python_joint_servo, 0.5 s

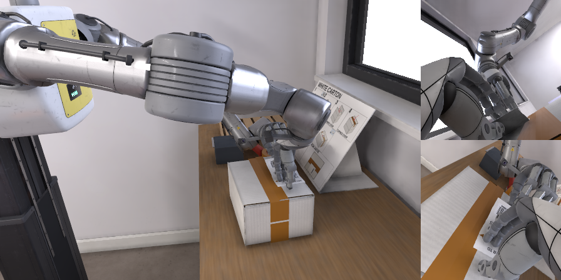R joints 72 49 -85 92 108 -46 -47, 638 -125 942, 1 -7 -100, -4 100 -7, 29, tips 15 28 134, 25 72 135, 6 74 135, -11 74 131. L joints 59 30 -102 61 40 65 30, 644 -31 969, 4 -90 -43, -2 42 -91, 31, tips 14 -24 133, 25 -71 135, 6 -71 135, -11 -71 131. Torso joints 831. Base. Camera 429 -822 1365, 3 92 -38, 99 -7 -9
right.servo_j([1.263, 0.847, -1.480, 1.605, 1.883, -0.798, -0.812])
right.gripper.move(0.029)
right.move_thumb(0.015, 0.028, 0.134)
right.move_index(0.025, 0.072, 0.135)
right.move_middle(0.006, 0.074, 0.135)
right.move_ring(-0.011, 0.074, 0.131)
left.servo_j([1.034, 0.532, -1.772, 1.071, 0.704, 1.143, 0.528])
left.gripper.move(0.031)
left.move_thumb(0.014, -0.024, 0.133)
left.move_index(0.025, -0.071, 0.135)
left.move_middle(0.006, -0.071, 0.135)
left.move_ring(-0.011, -0.071, 0.131)
torso.move(0.831)
base.move(0.000, 0.000, 0.000)

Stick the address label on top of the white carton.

right.servo_j([1.258, 0.833, -1.495, 1.592, 1.869, -0.796, -0.808])
right.gripper.move(0.038)
right.move_thumb(0.015, 0.027, 0.134)
right.move_index(0.026, 0.085, 0.137)
right.move_middle(0.006, 0.079, 0.137)
right.move_ring(-0.011, 0.075, 0.132)
left.servo_j([1.036, 0.531, -1.774, 1.063, 0.705, 1.147, 0.533])
left.gripper.move(0.030)
left.move_thumb(0.014, -0.025, 0.134)
left.move_middle(0.006, -0.072, 0.135)
left.move_ring(-0.011, -0.072, 0.131)
